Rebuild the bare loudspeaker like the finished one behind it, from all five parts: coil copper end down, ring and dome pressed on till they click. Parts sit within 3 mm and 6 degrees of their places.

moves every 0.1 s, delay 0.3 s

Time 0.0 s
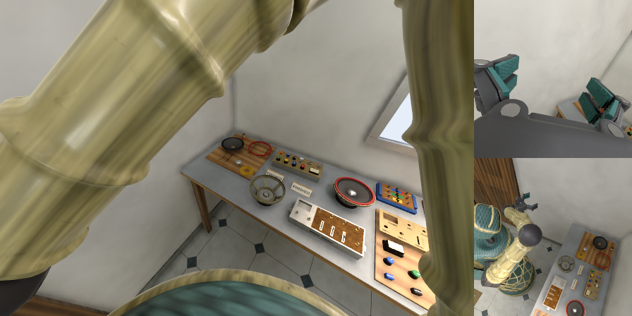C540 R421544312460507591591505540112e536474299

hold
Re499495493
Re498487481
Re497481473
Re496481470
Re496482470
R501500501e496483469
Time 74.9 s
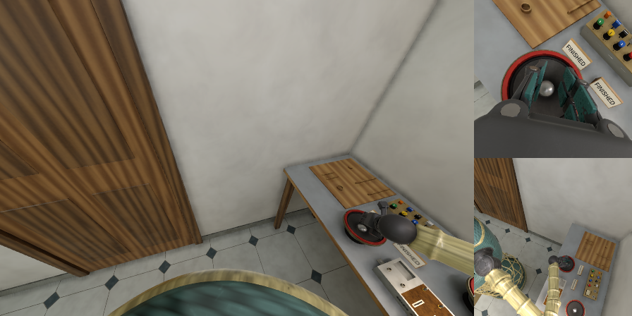C540 R648663336539577550578501437046e685576214

R524468468499508500500
R525471466499508500500
R526473465499508500500e486517454
R523478468499508500500e486516462
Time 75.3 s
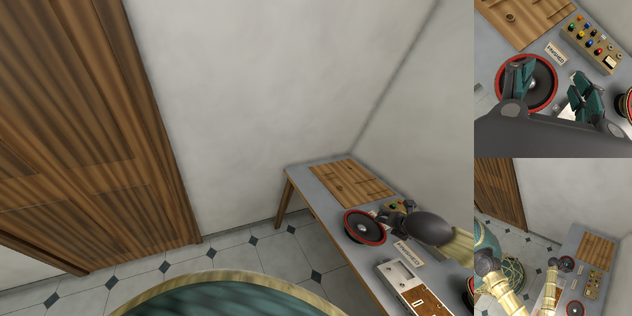C540 R656647325544578545571501430070e683580196

R520484473499507499500e488515469
R515489481500505499500e491509478
R509494487e493505487
R504498494499502500500
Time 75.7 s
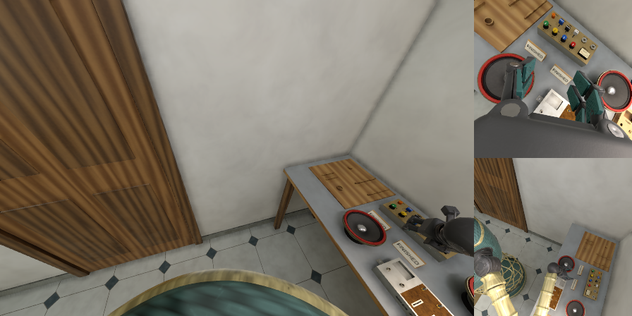C540 R666637311548579539563500422070e677588176

R501499499
hold
hold
hold
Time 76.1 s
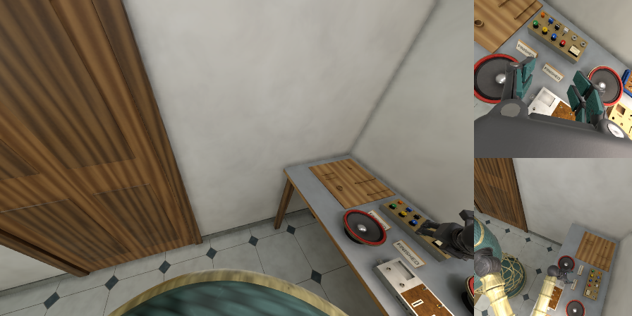C540 R670635306549579537560500420070e675591170

hold
hold
hold
hold
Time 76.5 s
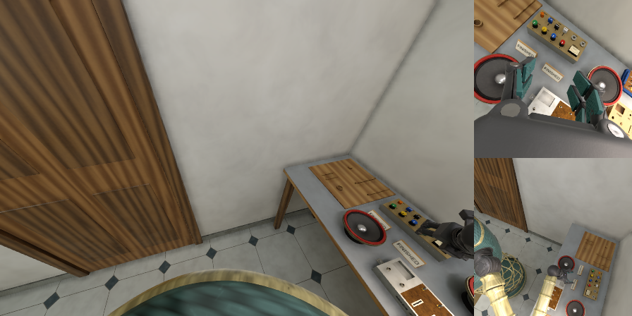C540 R670635306550579536560500420070e675591170

hold
hold
hold
hold
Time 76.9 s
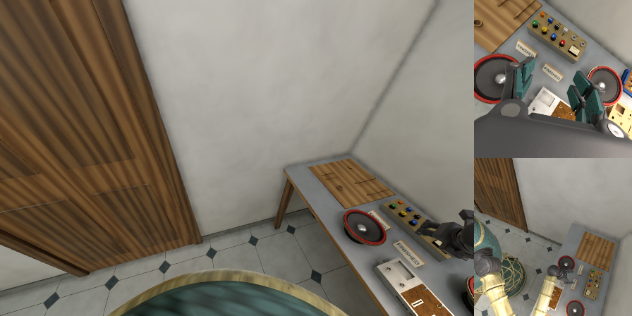C540 R670635306550579536560500420070e675591170

hold
hold
hold
hold
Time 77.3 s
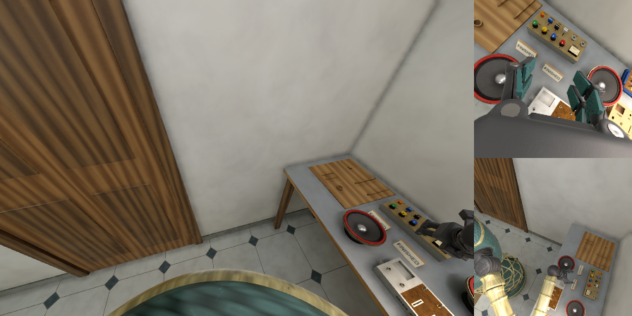C540 R670635306550579536560500420070e675591170

done
